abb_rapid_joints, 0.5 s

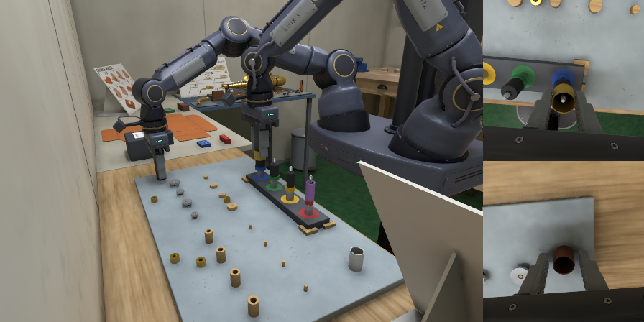R joints 12 66 19 54 -41 66 14, 640 -235 838, 0 0 -100, 1 -100 0, 39. L joints -46 52 -10 94 -10 48 46, 405 -74 909, -1 0 -100, 0 -100 0, 29. Torso joints 528. Base. Camera 756 577 1174, -39 -85 -37, -90 43 -3
T_ROB_R: MoveAbsJ [11.7,65.6,18.6,54.2,-40.9,66.2,14.4], vmax, fine, tool0;
T_ROB_R: g_MoveTo 38.7;
T_ROB_L: MoveAbsJ [-46.2,51.6,-10.4,94.1,-9.8,48.2,46.4], vmax, fine, tool0;
T_ROB_L: g_MoveTo 28.8;
Set_torso [528.3];
Set_base [0.0,0.0,0.0];

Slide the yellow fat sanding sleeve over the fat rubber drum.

T_ROB_R: MoveAbsJ [11.7,65.7,18.6,54.3,-40.9,66.0,14.4], vmax, fine, tool0;
T_ROB_L: MoveAbsJ [-45.7,53.9,-10.5,94.6,-10.0,45.4,46.5], vmax, fine, tool0;
T_ROB_L: g_MoveTo 24.9;
Set_base [0.1,-0.2,0.0];
